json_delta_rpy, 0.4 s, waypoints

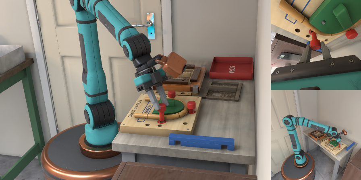R 575 -334 67, 47 -19 -86, 38 93 0, 30. Camera 1065 -1375 608, -46 80 -38, 88 47 -7

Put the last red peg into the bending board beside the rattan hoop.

{"arm": {"position": {"x": -0.9, "y": -0.4, "z": -27.9}, "rotation": {"roll": -0.4, "pitch": -0.2, "yaw": 0.1}, "grip": 0.19}}
